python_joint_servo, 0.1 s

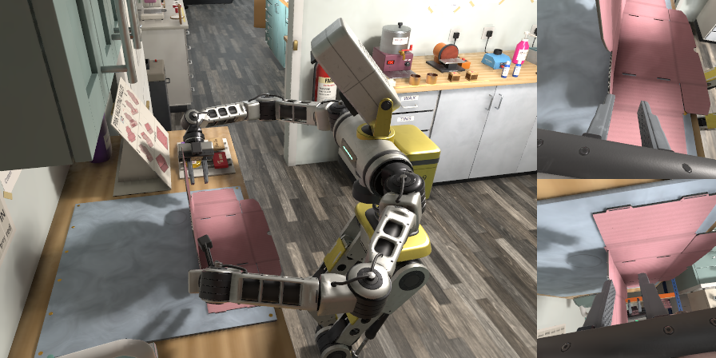R joints 76 49 -72 72 -54 78 -79, 526 -187 79, -3 76 -65, -99 -9 -6, 32. L joints 75 54 -72 71 -52 81 -82, 518 239 78, 0 -76 -65, -100 5 -5, 32. Torso joints 390. Base. Camera 537 993 842, -16 -82 -55, -98 19 1
right.servo_j([1.332, 0.847, -1.264, 1.253, -0.939, 1.360, -1.372])
right.gripper.move(0.032)
left.servo_j([1.316, 0.944, -1.250, 1.234, -0.908, 1.413, -1.430])
left.gripper.move(0.032)
torso.move(0.390)
base.move(0.000, 0.000, 0.000)

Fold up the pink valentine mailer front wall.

right.servo_j([1.372, 0.857, -1.279, 1.366, -1.038, 1.453, -1.533])
right.gripper.move(0.035)
left.servo_j([1.351, 0.965, -1.258, 1.360, -1.014, 1.499, -1.593])
left.gripper.move(0.035)
